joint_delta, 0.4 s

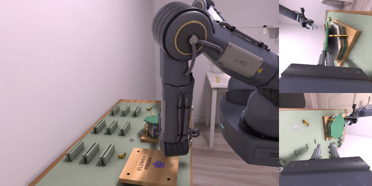R joints 15 34 -22 110 50 63 -67, 408 -229 955, 15 78 -61, 0 62 79, 30. L joints 25 57 -1 119 82 61 -96, 404 76 916, 29 -94 -19, 0 20 -98, 4. Torso joints 573. Base. Camera 299 776 1252, 25 -93 -28, -97 -24 -5

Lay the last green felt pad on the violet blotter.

R500500500500500500499500 L502510500495501499495526 B500500500
